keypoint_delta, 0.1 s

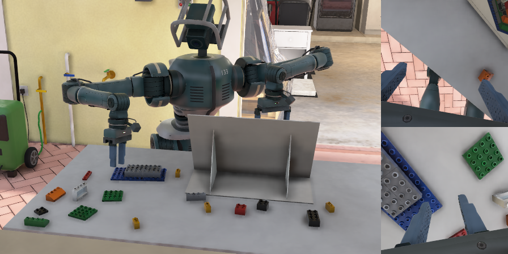R -250 661 1524, -4 98 -19, -40 -19 -90, 42. L 309 597 1700, -1 100 0, -93 -1 -36, 110. Base. Camera 737, 0 33 94, 100 -1 0

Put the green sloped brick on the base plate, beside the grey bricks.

R480502477523510509470483456 L500500500 B500500500
